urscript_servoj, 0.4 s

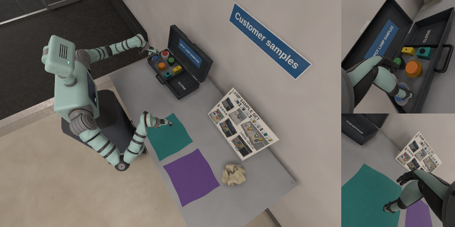R joints 26 48 -14 122 71 -110 75, 466 -270 162, 0 -1 -100, 100 0 0, 66, tips 13 0 105, 18 78 106, 3 78 105. L joints 30 48 -6 99 73 -95 43, 540 347 160, 0 1 -100, -99 11 0, 67, tips 13 0 105, 18 -79 105, 3 -79 106. Torso joints 296. Base. Camera 413 -684 1207, 10 42 -90, 96 -27 -2
servoj([0.4553, 0.8464, -0.2440, 2.1374, 1.2460, -1.9206, 1.3053]) # right
rq_move(45) # right
set_thumb([0.013, 0.000, 0.105]) # right
set_index([0.018, 0.078, 0.106]) # right
set_middle([0.003, 0.078, 0.105]) # right
servoj([0.5317, 0.8406, -0.1131, 1.7350, 1.2818, -1.6602, 0.7474]) # left
rq_move(44) # left
set_thumb([0.013, 0.000, 0.105]) # left
set_index([0.018, -0.079, 0.105]) # left
set_middle([0.003, -0.079, 0.106]) # left
set_torso([0.296])
set_base([0.000, 0.000, 0.0000])

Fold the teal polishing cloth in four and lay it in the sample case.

servoj([0.5433, 0.8020, -0.2174, 1.9170, 1.3056, -1.7424, 0.8853]) # left
